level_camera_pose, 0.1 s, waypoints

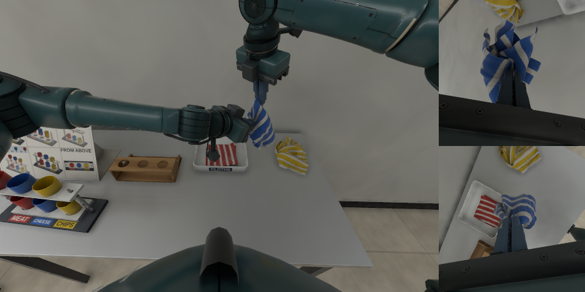R 110 203 410, 19 95 23, 64 5 -76, 3. L 90 281 399, 68 42 60, -64 -6 76, 2. Base. Head 0 43. Camera 583, 0 68 73, 100 0 0
R527551353519595523564505424003 L523570350568542560436494576002 B500500500 E500500

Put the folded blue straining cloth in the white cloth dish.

L523570350568543560436494576000 B500501500 E501500
